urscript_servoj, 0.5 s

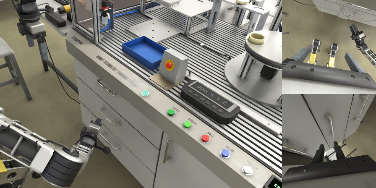R joints 59 62 -112 100 -97 -27 88, 461 -195 194, 70 63 -32, -41 -1 -91, 32. L joints 118 14 -84 97 -61 98 -93, 341 -9 534, 0 0 -100, 0 -100 0, 110. Torso joints 124. Camera 66 -857 1032, 54 54 -65, 74 -67 6
servoj([1.0292, 1.0871, -1.9530, 1.7418, -1.6898, -0.4675, 1.5365]) # right
rq_move(181) # right
servoj([2.0529, 0.2397, -1.4649, 1.6973, -1.0732, 1.7154, -1.6207]) # left
rq_move(0) # left
set_torso([0.124])

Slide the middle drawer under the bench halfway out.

servoj([1.0403, 1.1051, -1.9445, 1.7690, -1.6753, -0.4484, 1.5216]) # right
servoj([2.0660, 0.2363, -1.4559, 1.6790, -1.0605, 1.7311, -1.6275]) # left
set_torso([0.073])
